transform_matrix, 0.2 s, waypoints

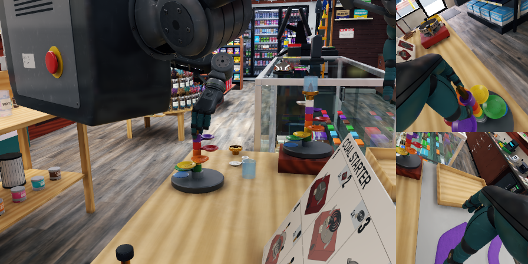R 404 -399 339, 0 0 -100, 100 0 0, 96, tips 15 -12 123, 21 106 124, 4 106 125, -13 107 122. L 415 142 166, -6 18 -98, 90 43 2, 20, tips 15 -22 124, 15 -72 125, 7 -43 74, -10 -40 66. Base. Camera -326 -595 437, 69 68 -25, 70 -71 -2
right matrix: 0.000 1.000 -0.001 0.404 1.000 0.000 0.000 -0.399 0.000 -0.001 -1.000 0.339; gripper: 0.096; thumb: 0.015 -0.012 0.123; index: 0.021 0.106 0.124; middle: 0.004 0.106 0.125; ring: -0.013 0.107 0.122
left matrix: -0.426 0.902 -0.062 0.415 0.884 0.430 0.182 0.142 0.191 0.023 -0.981 0.166; gripper: 0.020; thumb: 0.015 -0.022 0.124; index: 0.015 -0.072 0.125; middle: 0.007 -0.043 0.074; ring: -0.010 -0.040 0.066
base: 0.000 0.000 0.000

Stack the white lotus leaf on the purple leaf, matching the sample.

right matrix: 0.000 1.000 0.000 0.404 1.000 0.000 0.000 -0.399 0.000 0.000 -1.000 0.339
left matrix: -0.547 0.833 -0.087 0.444 0.815 0.553 0.171 0.114 0.191 0.023 -0.981 0.215; gripper: 0.028; thumb: 0.015 -0.017 0.124; index: 0.015 -0.077 0.125; ring: -0.010 -0.040 0.065
